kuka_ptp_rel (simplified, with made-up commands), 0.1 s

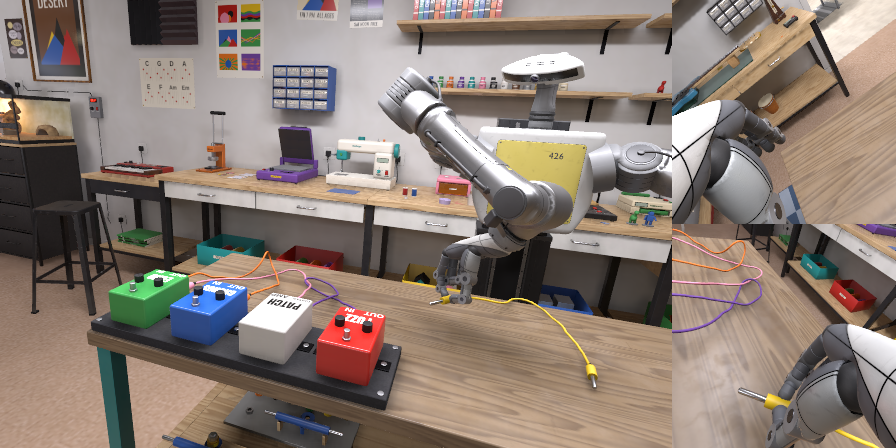R joints 104 38 -114 81 -72 95 17, 593 -180 68, 26 -16 -95, -73 -68 -8, 0, tips 18 39 122, 19 61 123, 7 48 68, -11 46 60. L joints 45 77 -8 128 76 -99 51, 559 378 286, 0 0 -100, -100 0 0, 104, tips 9 10 133, 25 -112 135, 6 -113 135, -11 -113 131. Torso joints 664. Base. Camera 1285 -189 382, -92 -30 -26, -32 95 5

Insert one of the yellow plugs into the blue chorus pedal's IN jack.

R: PTP_REL {A1 0.06, A2 3.48, A3 -0.55, A4 2.40, A5 -2.90, A6 -1.56, A7 -2.92}
